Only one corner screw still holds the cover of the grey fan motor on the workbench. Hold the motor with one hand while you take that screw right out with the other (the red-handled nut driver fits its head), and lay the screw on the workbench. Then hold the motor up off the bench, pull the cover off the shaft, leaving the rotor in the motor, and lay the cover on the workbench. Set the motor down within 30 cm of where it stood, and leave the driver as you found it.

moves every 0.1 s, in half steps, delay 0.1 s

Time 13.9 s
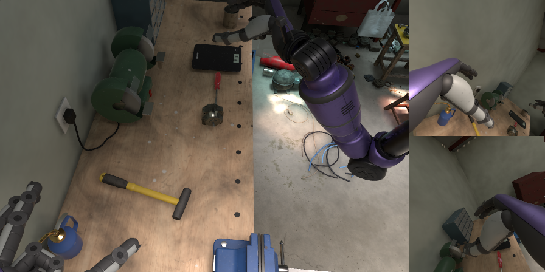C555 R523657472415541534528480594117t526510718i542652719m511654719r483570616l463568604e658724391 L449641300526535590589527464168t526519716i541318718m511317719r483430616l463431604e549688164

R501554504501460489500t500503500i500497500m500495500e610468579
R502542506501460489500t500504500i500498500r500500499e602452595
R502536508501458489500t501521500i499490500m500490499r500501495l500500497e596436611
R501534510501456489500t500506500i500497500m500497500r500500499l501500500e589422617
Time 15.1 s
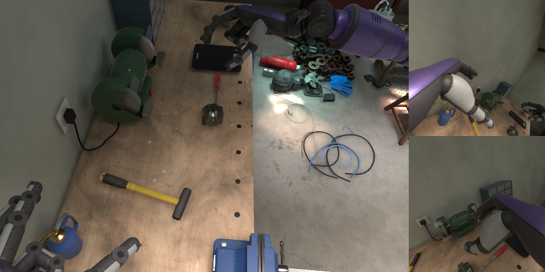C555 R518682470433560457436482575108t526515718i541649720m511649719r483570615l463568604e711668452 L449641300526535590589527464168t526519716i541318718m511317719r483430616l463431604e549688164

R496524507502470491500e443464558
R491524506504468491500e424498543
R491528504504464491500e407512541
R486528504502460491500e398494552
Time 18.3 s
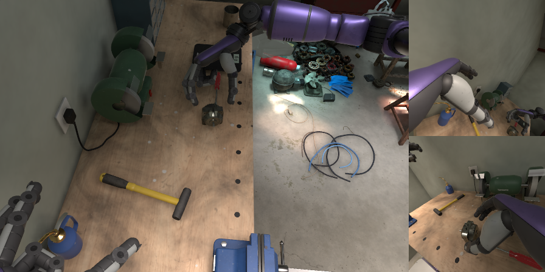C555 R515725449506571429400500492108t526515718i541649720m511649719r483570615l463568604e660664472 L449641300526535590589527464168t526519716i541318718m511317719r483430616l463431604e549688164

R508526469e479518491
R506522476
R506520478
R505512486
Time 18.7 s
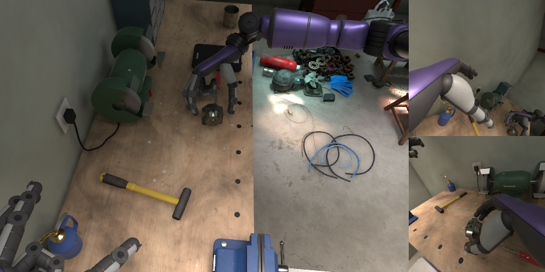C555 R515730443506571429400500491108t526515718i541649720m511649719r483570615l463568604e662666471 L449641300526535590589527464168t526519716i541318718m511317719r483430616l463431604e549688164

R505504495
hold
Rt500504500i500496500m500496500
Rt500505500i500495500m500495500
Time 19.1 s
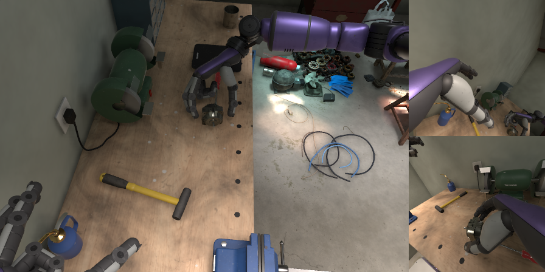C555 R515731442506571429400500492108t526515718i541649720m511649719r483570615l463568604e662667470 L449641300526535590589527464168t526519716i541318718m511317719r483430616l463431604e549688164

Rt500505500i500495500m500495500
Rt500504500i500495500m500495500
Rt500504500i500495500m500495500
Rt500504500i500495500m500495500
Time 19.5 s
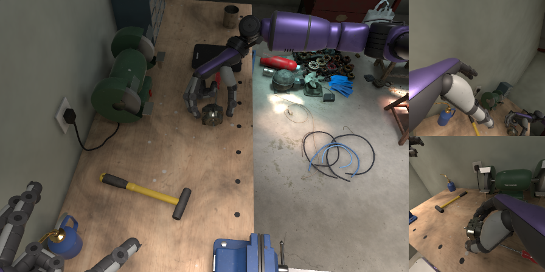C555 R515731442506571429400500492093t527521718i541641720m511641719r483570615l463568604e662667470 L449641300526535590589527464168t526519716i541318718m511317719r483430616l463431604e549688164

Rt500504500i500495500m500495500
Rt500504500i500495500m500495500
Rt500504500i500495500m500495500
R504498499t500504500i500499500m500501500
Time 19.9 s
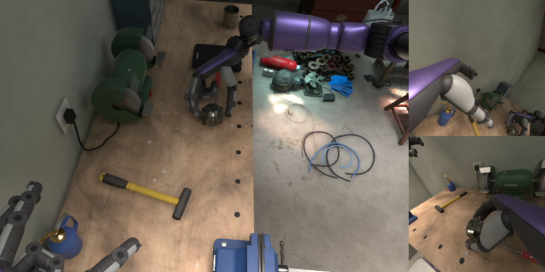C555 R515731442506571429400500492084t527526718i541636720m511636719r483570615l463568604e662667470 L449641300526535590589527464168t526519716i541318718m511317719r483430616l463431604e549688164

Rt500504500i500501500m500501500
Rt500504500m500502500
Rt499504500
Rt499505500
Rt500505499i500497499m500497499l501500499
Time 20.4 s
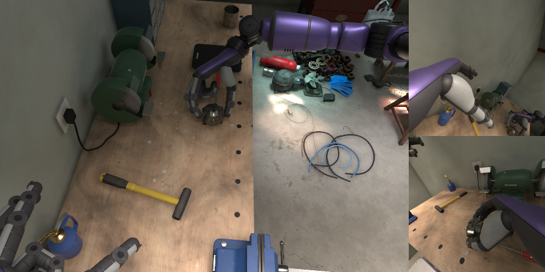C555 R515731442506571429400500492079t526532718i541636720m511637719r483570615l463568604e662667470 L449641300526535590589527464168t526519716i541318718m511317719r483430616l463431604e549688164

Rt501519497i499490499m500490498r500500496l501501496
Rt503537492i498481497m500482496r500500495l501501495
Rt504549487i498475496m499477494r500500495l501501496
Rr500500495l501501496
Rt504550486i498474495m499476494r500501495l501501496
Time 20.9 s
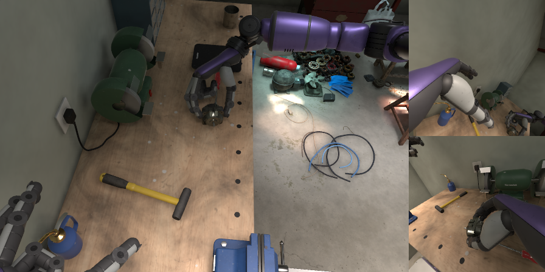C555 R515731442506571429400500492074t526534717i541633719m511634719r483570610l463569600e662667470 L449641300526535590589527464168t526519716i541318718m511317719r483430616l463431604e549688164

Rr500501495l501501496
Rr499501495l500501496
Rr499501495l500501496
Rr499501495l500501496
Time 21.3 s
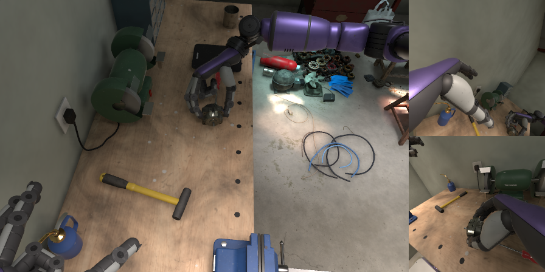C555 R515731442506571429400500492073t526534717i541633719m511634719r483571604l463571594e662667470 L449641300526535590589527464168t526519716i541318718m511317719r483430616l463431604e549688164

hold
Rr500502498l500501498
hold
R504496499r500503499l500501499
R505484495
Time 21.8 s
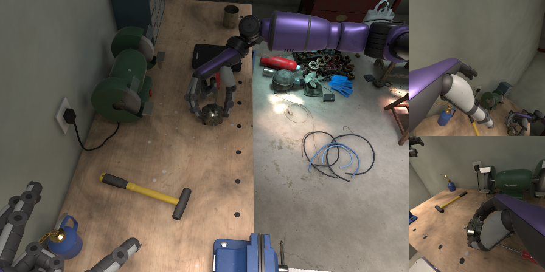C555 R515731442506571429400500492073t526534717i541633719m511634719r483573599l462573590e662667470 L449641300526535590589527464168t526519716i541318718m511317719r483430616l463431604e549688164

R505468488
R509452471
R511448454
R516462434500500500500
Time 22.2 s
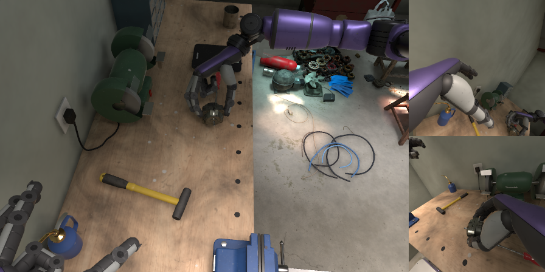C555 R516724438505571430400500492073t525535717i541633719m511634719r483575598l461573589e666663472 L449641300526535590589527464168t526519716i541318718m511317719r483430616l463431604e549688164

R516480421498502501500
R520496412498504501500e503508495
R520500410496504501500e501508496
R519500414496504501500
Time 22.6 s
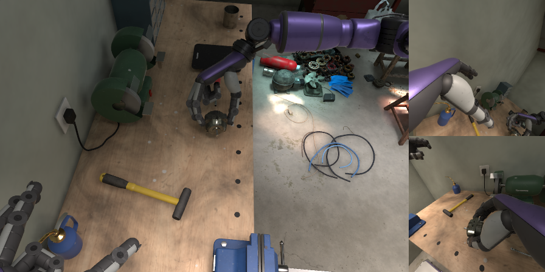C555 R518722421504572431400500495073t525535717i541633719m511634719r483575598l461573589e673662472 L449641300526535590589527464168t526519716i541318718m511317719r483430616l463431604e549688164

R517504423496504501500
R512512445
R509522464
R507526480
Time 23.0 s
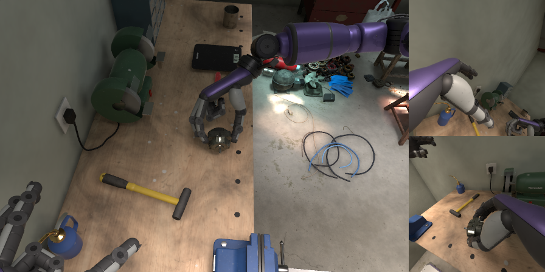C555 R521724406503571430400500497073t525535717i541633719m511634719r483575598l461573589e675663470 L449641300526535590589527464168t526519716i541318718m511317719r483430616l463431604e549688164

R506526484498502501500
R506514490
R503502497t507549486m499475493r499501499
hold
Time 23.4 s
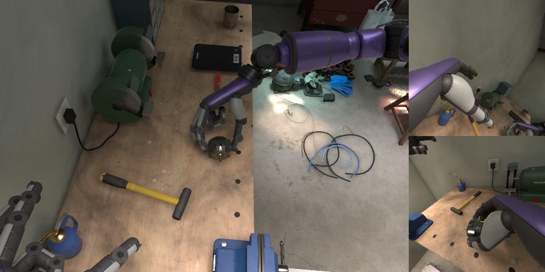C555 R521729403502571429400501497073t525535717i541633719m511634719r483575598l461573589e676666469 L449641300526535590589527464168t526519716i541318718m511317719r483430616l463431604e549688164

hold
hold
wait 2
R504498499
R504500499
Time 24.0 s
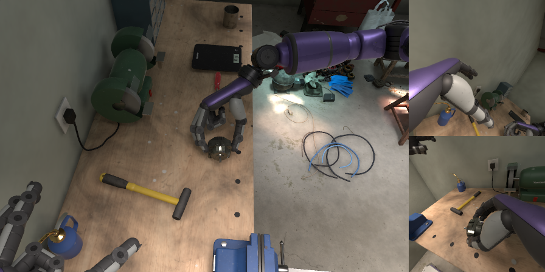C555 R521729403502571429400500498073t526534717i541633719m510634719r482575598l461574589e676666469 L449641300526535590589527464168t526519716i541318718m511317719r483430616l463431604e549688164

R504502501
R504504501
R504504501
R504504499
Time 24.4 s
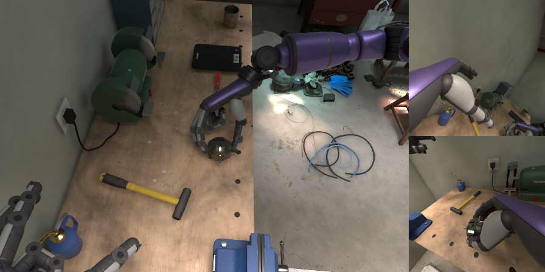C555 R521731403502571429400500497073t526534717i541633719m510634719r482575598l461574589e676667468 L449641300526535590589527464168t526519716i541318718m511317719r483430616l463431604e549688164

R502502501
R504506501
R504494501 L504498501
R504494501
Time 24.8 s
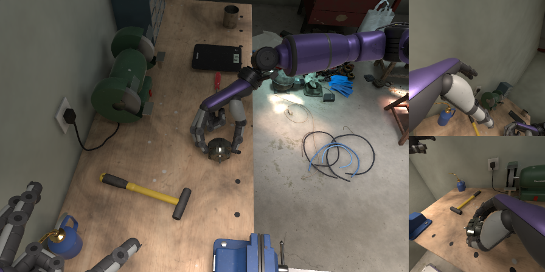C555 R521731403502571429400500498073t528534718i541633719m511633719r482575598l461574589e676667468 L449641300526535590589527464168t526519716i541318718m511317719r483430616l463431604e549688164

Rt503549486m500476493
hold
hold
hold
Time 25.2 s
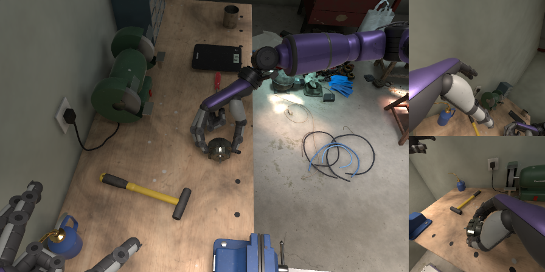C555 R521731403502571429400500498073t526534718i541633719m511634719r482575598l461574589e676667468 L449641300526535590589527464168t526519716i541318718m511317719r483430616l463431604e550688164

R504498499t502528495i499485498m499486497
Rt500503500i500499500m500498500l500500501
Rt500499500i500501500m500501500l500500501
Rt500498500i500503500m500503500l501500500
Rt500498500i500504500m500503500l501500500
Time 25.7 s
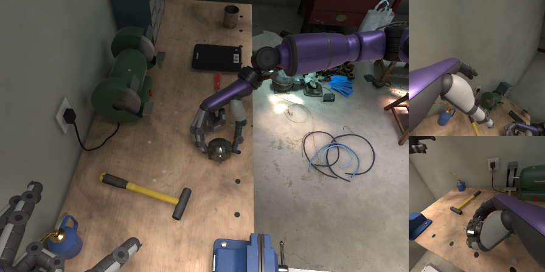C555 R521731403502571429400500498079t526531718i542635719m511636719r482575598l461574590e676667468 L449641300526535590589527464168t526519716i541318718m511317719r483430616l463431604e550688164

Rt500492500i500507500m500507500r500499503l501499502
Rt500483499i500514500m500514500r501496506l501497506
Rt500487500i500509500m500509500r501495507l502496509
Rt500494500i500503500m500503500r500498509l501499505
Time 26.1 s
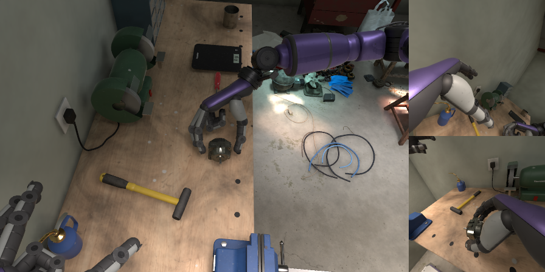C555 R521731403502571429400500498103t526518718i542647719m511647719r483572603l461571594e676667468 L449641300526535590589527464168t526519716i541318718m511317719r483430616l463431604e550688164

Rl501500503
R504492507t500501500r500500507l501500503
R503478520r500500504
R502466531r500500504l500500503
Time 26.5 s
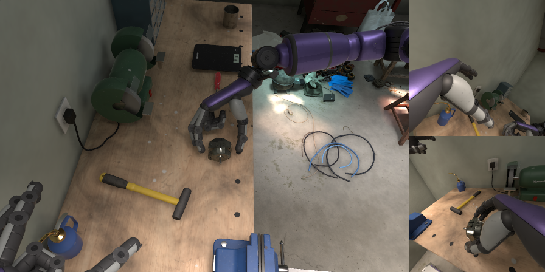C555 R521729405502571429400500498105t526516718i542647719m511647719r483571613l462570600e676666468 L449641300526535590589527464168t526519716i541318718m511317719r483430616l463431604e549688164

R501458537l500500503
R502450539
R502440541l501499502
R502432541e467472523
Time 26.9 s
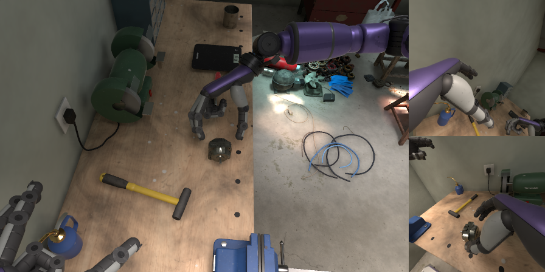C555 R521720412501571429400500499105t526516718i542647719m511647719r483571615l462570603e677663470 L449641300526535590589527464168t526519716i541318718m511317719r483430616l463431604e549688164

R502430541l501499501e463470524
R502442532e462476520
R500468516e460486515
Re459494511
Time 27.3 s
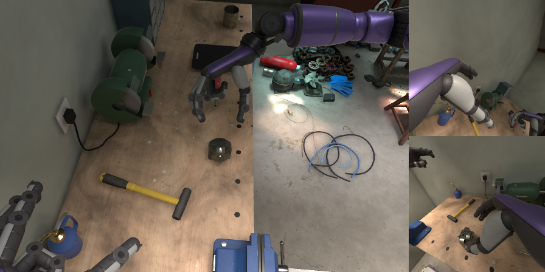C555 R521708420500571430400500499105t526516718i542647719m511647719r483571615l463568604e678657473 L449641300526535590589527464168t526519716i541318718m511317719r483430616l463431604e549688164

hold
hold
hold
hold
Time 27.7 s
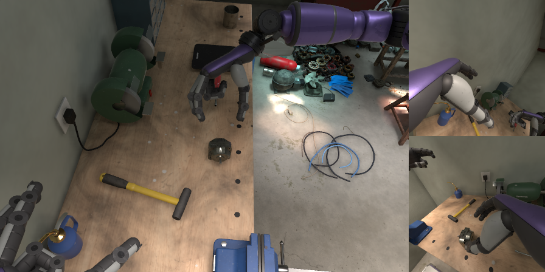C555 R520708420502571429400500498105t526516718i542647719m511647719r483571615l463568604e676657473 L449641300526535590589527464168t526519716i541318718m511317719r483430616l463431604e550688164

R505498497
hold
hold
hold
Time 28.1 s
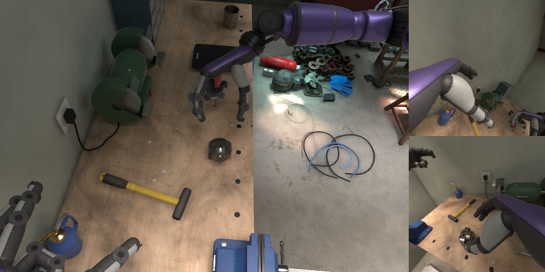C555 R521708420502571429400500498105t526516718i542647719m511647719r483571615l463568604e677657473 L449641300526535590589527464168t526519716i541318718m511317719r483430616l463431604e550688164

Ri499501500m500499500
Rt500493501i497510502m499484496
Rt500481501i492522501m497454471
Rt500472500i490523500m499435432
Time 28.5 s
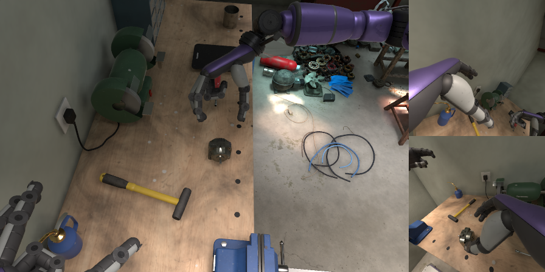C555 R521708420502571429400500498108t526511718i539655721m510634716r483571615l463568604e677657473 L449641300526535590589527464168t526519716i541318718m511317719r483430616l463431604e550688164

Rt500474497i489522496m501454425
Rm502482450
Rm501498482
Rm501500494
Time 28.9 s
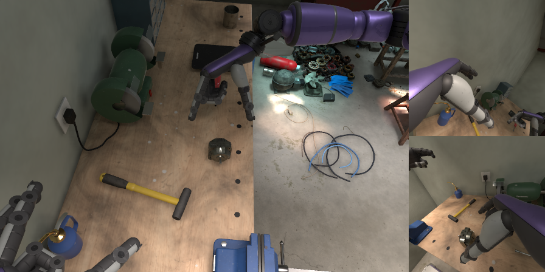C555 R521708420502571429400500498122t526481716i527682717m510576633r483571615l463568604e677657473 L449641300526535590589527464168t526519716i541318718m511317719r483430616l463431604e550688164

hold
hold
hold
hold
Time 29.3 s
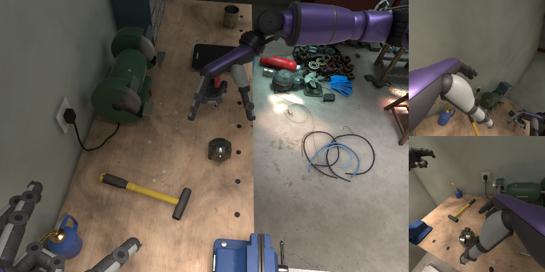C555 R521708420502571429400500498122t526481716i527682717m511576630r483571615l463568604e677657473 L449641300526535590589527464168t526519716i541318718m511317719r483430616l463431604e550688164

hold
hold
hold
hold
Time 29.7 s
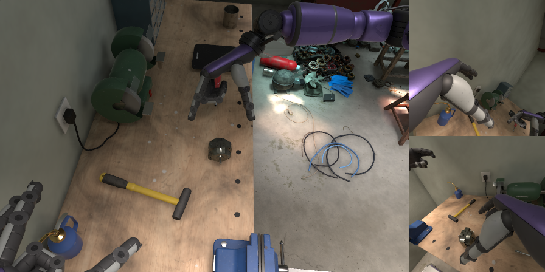C555 R521708420502571429400500498122t526481716i527682717m511576630r483571615l463568604e677657473 L449641300526535590589527464168t526519716i541318718m511317719r483430616l463431604e550688164

R505498519502500501500t501515502i500485502
R506500538504502501500t501518502i500481502
R505502548506502500500t500515501i500485501
R505506548508500500500t499511500i499488500
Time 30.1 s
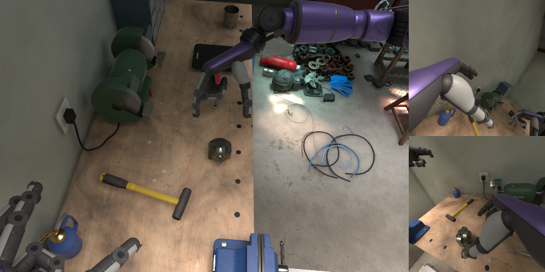C555 R521708425501572431400500499097t527497718i527665719m511576630r483571615l463568604e678657473 L449641300526535590589527464168t526519716i541318718m511317719r483430616l463431604e550688164

R503504549508500500500t499511500i499488500e467480517
R502502547508502500500t500512500i500489500
R504504547508502498500t500511500i500489500
R505504544508500498500t500510500i500488500
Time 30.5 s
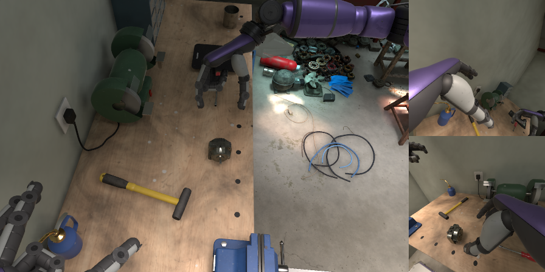C555 R521710437500577436400500500073t526513718i526648720m511576630r483571615l463568604e678654474 L449641300526535590589527464168t526519716i541318718m511317719r483430616l463431604e549688164

R503502549508500500500t500509500i500488500
R503502551508502500500t500509500i500488500
R505504548508502500500t500509500i500488494e467478517
R505504544508502500500t500510500i501488486e467476517
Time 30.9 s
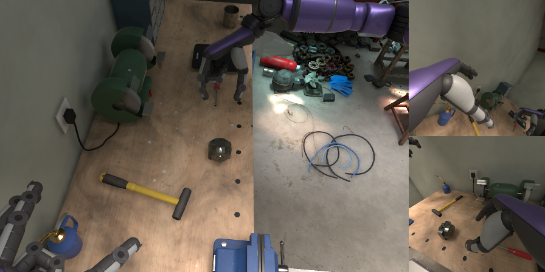C555 R521711447499580439400500502056t526524718i526634719m511576630r483571615l463568604e677654475 L449641300526535590589527464168t526519716i541318718m511317719r483430616l463431604e550688164

R504504545508502500500t500510496i502488480e465478517
R504504545508500500500t500510490i502490486
R504504545508500500500t501509486i501497494
R502502545508502500500t500504491i500497499
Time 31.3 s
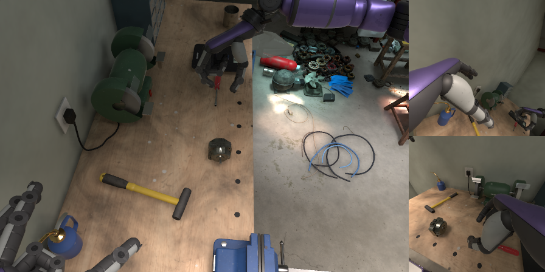C555 R522713459498583444400500503032t527539708i529617698m511576630r483571615l463568604e677652476 L449641300526535590589527464168t526519716i541318718m511317719r483430616l463431604e549688164

R504502545508502500500t500503495i500497500
R504504545508502500500t502509491
R504504545508502498500t502511496i501492497m500500498r500500498l500500498
R504504545508502498500t500499499i500499499m499500500r500500501l501500500e463470518
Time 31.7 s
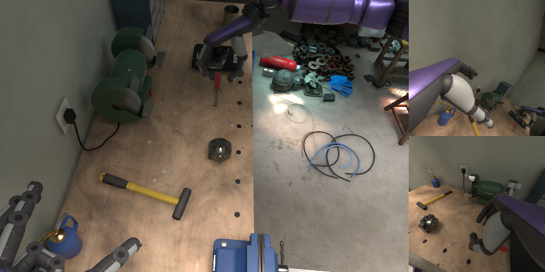C555 R522714469498585448400500504023t528547699i529615698m511576630r483571615l463568604e676651476 L449641300526535590589527464168t526519716i541318718m511317719r483430616l463431604e549688164

R504502545508502500500t501499497m500500501r500500501e465472517
R504504545508502500500t501500496l500500501
R504504545510502499500t501503498
R504504545508502500500t500503500
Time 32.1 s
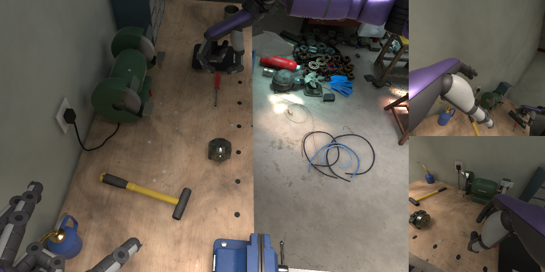C555 R522715481498588453400500506021t529548696i529614697m511576630r483571616l463568604e674648478 L449641300526535590589527464168t526519716i541318718m511317719r483430616l463431604e550688164

R503502543509502502500
R502504541509502502500
R504506538508502500500
R502510532508502500500e465474516
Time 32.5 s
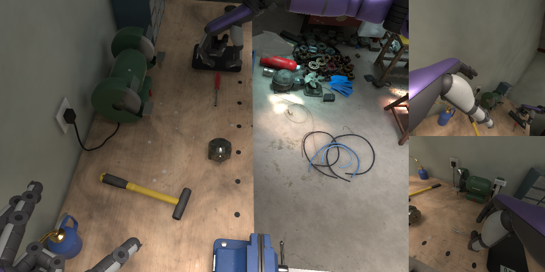C555 R522717490497591458400500507019t529550696i529614697m511576630r483571616l462568604e673647479 L449641300526535590589527464168t526519716i541318718m511317719r483430616l463431604e549688164

R503512526e466480513
R505516519506500500500e467490509
R505518511e470494506
R503520503504502501500e472496505
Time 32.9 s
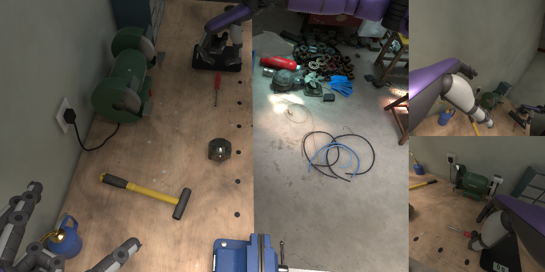C555 R522720496497592461400500507019t529550696i529614697m511576630r483571616l462568604e671646479 L449641300526535590589527464168t526519716i541318718m511317719r483430616l463431604e550688164

R503522495
R503526489
R502526485
R502526485
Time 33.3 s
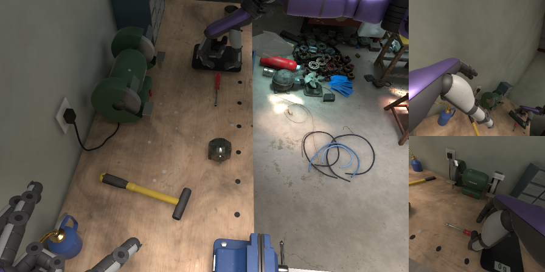C555 R522726495497592462400500507019t529550696i529614697m511576630r483571616l462568604e671648478 L449641300526535590589527464168t526519716i541318718m511317719r483430616l463431604e550688164

R504528484
R503524487
R504516491
hold
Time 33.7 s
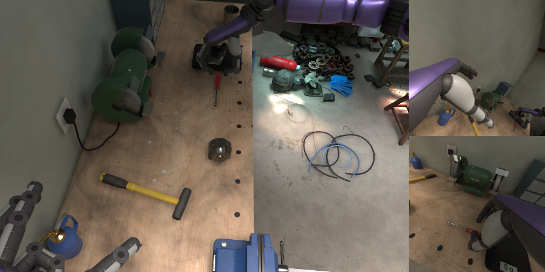C555 R522732492497592462400500507019t529550696i529614697m511576630r483571616l462568604e671650477 L449641300526535590589527464168t526519716i541318718m511317719r483430616l463431604e550688164

hold
hold
R500520477510502499500 Lt500496501i500507501m500504500
R497540457518502497500 Lt500488502i500515501m500512500
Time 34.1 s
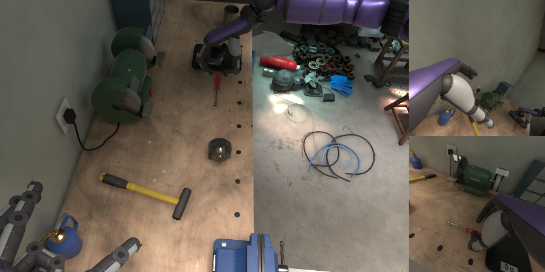C555 R521733492497593464400499508019t529550696i529614697m511576630r483571616l462568604e672650477 L449641300526535590589527464168t526517717i541321719m511318719r483430616l463431604e550688164

R499548459516500498500e481490507 Lt500488501i500513500m500512500
R501536479509500502500e476500504 Lt500487500i500511500m500512500
R505522495503500503500 Lt500490500i500512500m500512500
Lt500488500i500512500m500512500
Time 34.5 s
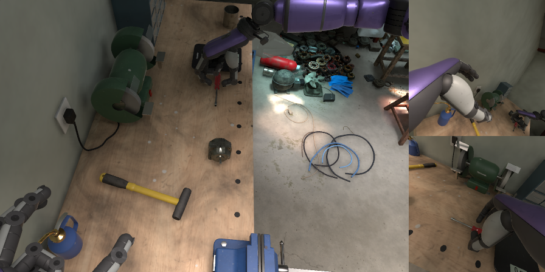C555 R520741487499596472400501508019t529550696i529614697m511576630r483571616l462568604e673648478 L449641300526535590589527464141t527502718i541337719m511333719r483430616l463431604e550688164

Lt500488500i500511500m500512500
Lt500489500i500512500m500512500
L501498498t500490500i500512500m500512500
Lt500490500i500512500m500512500
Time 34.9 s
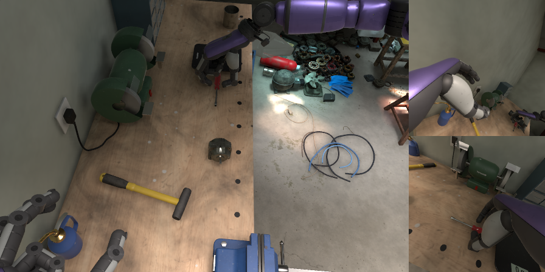C555 R520741487497596472400500508019t529550696i529614697m511576630r483571616l462568604e673649478 L449641300526535590589527464106t527486718i541356719m511352719r483430616l463431604e550688164

L504496501t500490500i500512500m500512500
R503498497 Lt500490500i500512500m500512500
L506496498t500490500i500512500m500512500
R504500499 Lt500490500i500512500m500512500
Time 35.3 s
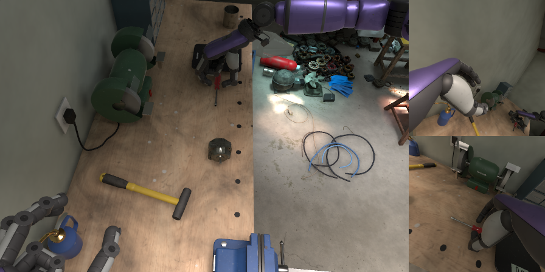C555 R520742487497596472400500508019t529550696i529614697m511576630r483571616l462568604e673649478 L449641300526535590589527464077t527473718i541372720m511368719r483430616l463431604e550688164

Lt500490500i500512500m500512500
Lt500490500i500512500m500512500
Lt500489500i500506500m500512500
Lt500489500i500506500m500505500
